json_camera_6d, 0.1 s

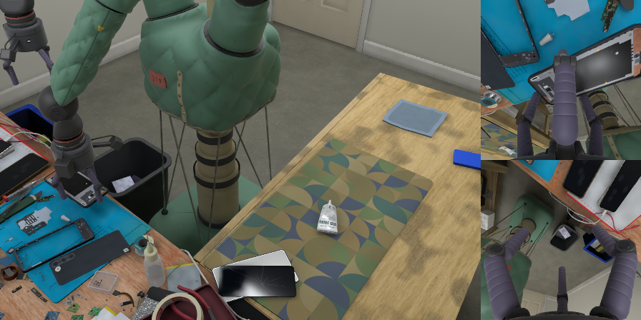R -496 -202 1126, 1 77 64, -90 29 -34, 102. L -363 72 1061, 0 76 65, -80 -39 45, 86. Camera 790, 0 -76 -64
{"right": {"position": [-0.496, -0.202, 1.126], "rotation": [0.444, 0.573, -0.689, -0.896, 0.290, -0.337], "gripper": 0.102}, "left": {"position": [-0.363, 0.072, 1.061], "rotation": [-0.594, 0.524, -0.611, -0.805, -0.385, 0.452], "gripper": 0.086}}

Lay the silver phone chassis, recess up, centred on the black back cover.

{"right": {"position": [-0.496, -0.202, 1.126], "rotation": [0.444, 0.574, -0.688, -0.896, 0.290, -0.337], "gripper": 0.102}, "left": {"position": [-0.350, 0.081, 1.040], "rotation": [-0.406, 0.600, -0.689, -0.914, -0.267, 0.305], "gripper": 0.081}}
